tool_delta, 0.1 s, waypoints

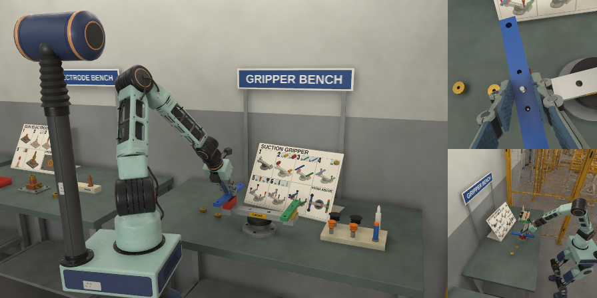R 4 575 1540, 27 79 55, 90 -1 -43, 27. Base. Camera 1581, -1 25 97, 100 3 0

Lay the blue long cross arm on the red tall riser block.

R496500505500500500490 B500500500
